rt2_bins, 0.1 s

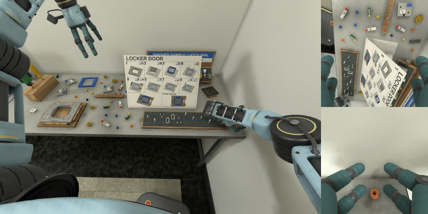R 581 -305 42, 20 -84 -50, -97 -23 0, 26, tips 19 -21 131, 19 21 131, -19 21 131, -19 -21 131. L 571 423 370, 7 -16 -98, 92 39 0, 112, tips 19 66 131, 19 -66 131, -19 -66 131, -19 66 131. Base. Camera 129 20 613, 61 16 -78, 25 -97 0

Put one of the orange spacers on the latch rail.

0 128 128 126 128 128 128 194 128 128 128 128 128 128 128 128 128 128 128 128 128 128 128 128 128 128 0 128 128 128 128 128 128 128 128 128 128 128 128 128 128 128
